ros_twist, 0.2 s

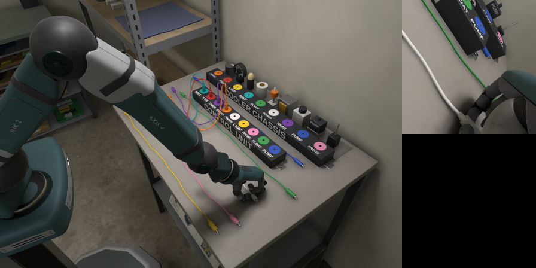R 607 -165 850, 6 -30 -95, 100 8 4, 0, tips 18 36 105, 19 57 107, 6 44 66. Base. Camera 349 -540 1537, 23 69 -69, 92 -38 -8

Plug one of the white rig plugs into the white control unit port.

twist: {linear: {x: 0.012, y: 0.040, z: 0.104}, angular: {x: 0.23, y: -0.15, z: -0.22}}
gripper: {position: 0.000}
thumb: {thumb_x: -0.002, thumb_y: -0.012, thumb_z: 0.012}
index: {index_x: 0.000, index_y: 0.014, index_z: 0.012}
middle: {middle_x: 0.000, middle_y: 0.000, middle_z: -0.007}
cmd_vel: {linear: {x: 0.000, y: 0.000}, angular: {z: 0.00}}
